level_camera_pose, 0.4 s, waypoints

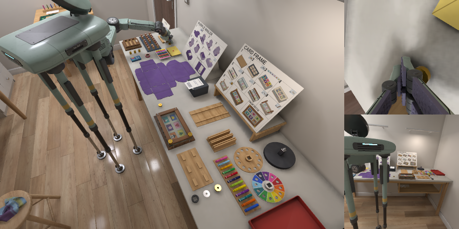R -48 897 1639, 38 79 48, -48 61 -62, 0. Base. Camera 920, -3 77 63, 100 4 0
R488724660538579548452561438000 B500500500

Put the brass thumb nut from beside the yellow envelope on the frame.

R479723649538579549452561438000
